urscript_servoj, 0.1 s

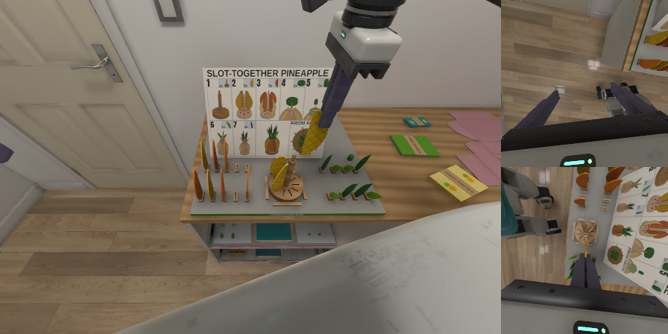R joints 117 59 -92 112 -69 104 -16, 387 -269 294, 0 0 -100, 95 -31 0, 2. L joints -27 130 37 94 125 -91 26, 434 357 330, 0 0 -100, 0 -100 0, 128. Torso joints 369. Base. Head -18 52. Camera 141 -23 531, 58 -19 -79, -31 -95 0
servoj([2.0356, 1.0344, -1.5989, 1.9605, -1.2039, 1.8135, -0.2870]) # right
rq_move(251) # right
servoj([-0.4648, 2.2648, 0.6437, 1.6343, 2.1834, -1.5876, 0.4472]) # left
rq_move(0) # left
set_torso([0.369])
set_base([0.000, 0.000, 0.0000])
set_head([-0.3130, 0.9112])

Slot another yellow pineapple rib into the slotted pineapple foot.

servoj([1.9572, 1.0737, -1.6597, 2.0399, -1.2940, 1.7109, -0.2909]) # right
rq_move(255) # right
servoj([-0.4634, 2.2653, 0.6437, 1.6351, 2.1830, -1.5884, 0.4480]) # left
set_base([0.000, 0.000, 0.0003])
